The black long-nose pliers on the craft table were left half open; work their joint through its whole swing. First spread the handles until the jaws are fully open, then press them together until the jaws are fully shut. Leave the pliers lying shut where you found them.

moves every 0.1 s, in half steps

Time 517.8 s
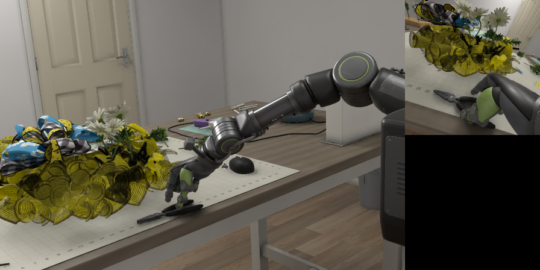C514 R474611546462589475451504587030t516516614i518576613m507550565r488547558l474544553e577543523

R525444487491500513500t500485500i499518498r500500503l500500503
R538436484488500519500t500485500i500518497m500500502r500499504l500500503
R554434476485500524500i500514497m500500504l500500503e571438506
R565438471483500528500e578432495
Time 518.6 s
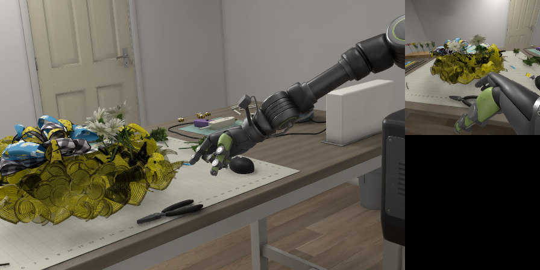C514 R494589537437566459449506586061t516498614i517600609m507550571r488546563l474544558e607527528

R530486485493500511500
R515492488
R505496493
R500498496500498500500
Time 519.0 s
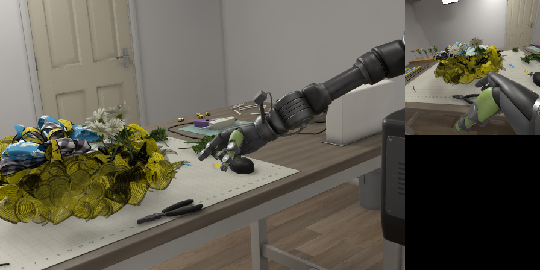C514 R499587535434562457449506586061t516498614i517600609m507550571r488546563l474544558e615531531

hold
hold
hold
hold
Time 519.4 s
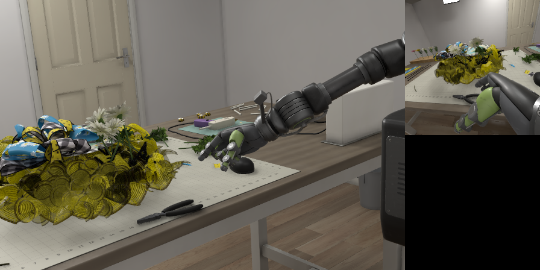C514 R499587535435562456448506586061t516498614i517600609m507550571r488546563l474544558e615530531

hold
hold
hold
hold
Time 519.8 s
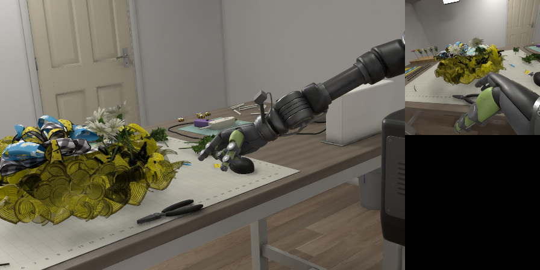C514 R499587535435562456449506586061t516498614i517600609m507550571r488546563l474544558e615530531

hold
hold
hold
hold
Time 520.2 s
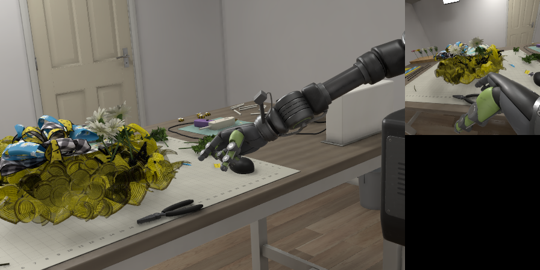C514 R499587535435562456449506586061t516498614i517600609m507550571r488546563l474544558e615530531

done
